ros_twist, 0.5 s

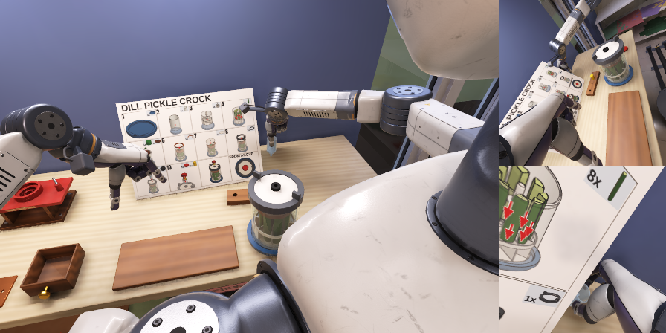R 738 -179 73, 0 0 -100, 89 -45 0, 28, tips 15 25 124, 24 68 125, 6 69 125, -9 40 60, -21 39 55. L 486 265 217, 0 0 -100, -39 92 0, 69, tips 15 12 123, 15 -101 125, 7 -43 74, -10 -40 66, -22 -39 59. Base. Camera 2 203 621, 72 -29 -63, -39 -92 -2

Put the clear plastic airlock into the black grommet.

right_twist: {linear: {x: -0.113, y: 0.055, z: 0.118}, angular: {x: 0.00, y: 0.01, z: 0.49}}
right_gripper: {position: 0.013}
right_thumb: {thumb_x: 0.000, thumb_y: 0.000, thumb_z: 0.000}
right_index: {index_x: 0.000, index_y: 0.000, index_z: 0.000}
right_middle: {middle_x: 0.000, middle_y: 0.000, middle_z: 0.000}
right_ring: {ring_x: -0.001, ring_y: 0.003, ring_z: -0.004}
right_little: {little_x: -0.001, little_y: 0.003, little_z: -0.004}
left_twist: {linear: {x: 0.000, y: 0.000, z: 0.000}, angular: {x: 0.00, y: 0.00, z: 0.00}}
left_gripper: {position: 0.070}
left_thumb: {thumb_x: 0.000, thumb_y: 0.000, thumb_z: 0.000}
left_index: {index_x: 0.000, index_y: 0.000, index_z: 0.000}
left_middle: {middle_x: 0.000, middle_y: 0.000, middle_z: 0.000}
left_ring: {ring_x: 0.000, ring_y: 0.000, ring_z: 0.000}
left_little: {little_x: 0.000, little_y: 0.000, little_z: 0.000}
cmd_vel: {linear: {x: 0.000, y: 0.000}, angular: {z: 0.000}}
